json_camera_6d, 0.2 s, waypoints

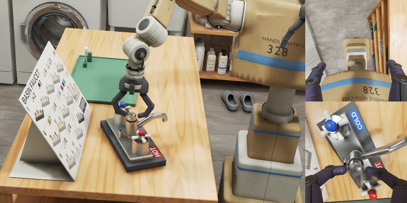R -66 50 1631, -7 87 48, 99 13 -9, 35, tips 0 -26 130, 0 25 131. L 482 -170 1588, -7 87 49, -99 -13 8, 126, tips 0 75 146, 0 -74 147. Base. Camera 1810, 8 -87 -48
{"right": {"position": [-0.066, 0.050, 1.631], "rotation": [0.145, -0.471, 0.870, 0.987, 0.134, -0.092], "gripper": 0.035, "thumb": [0.000, -0.026, 0.130], "index": [0.000, 0.025, 0.131]}, "left": {"position": [0.482, -0.170, 1.588], "rotation": [-0.136, 0.474, -0.870, -0.988, -0.129, 0.084], "gripper": 0.126, "thumb": [0.000, 0.075, 0.146], "index": [0.000, -0.074, 0.147]}, "base": [0.000, 0.000, 0.000]}

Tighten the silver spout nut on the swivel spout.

{"right": {"position": [-0.067, 0.051, 1.631], "rotation": [-0.328, -0.476, 0.816, 0.942, -0.095, 0.323], "gripper": 0.035, "thumb": [0.000, -0.026, 0.130], "index": [0.000, 0.026, 0.131]}, "left": {"position": [0.482, -0.171, 1.589], "rotation": [-0.136, 0.473, -0.871, -0.988, -0.130, 0.083], "gripper": 0.126, "thumb": [0.000, 0.075, 0.146], "index": [0.000, -0.074, 0.147]}, "base": [0.001, 0.000, 0.000]}
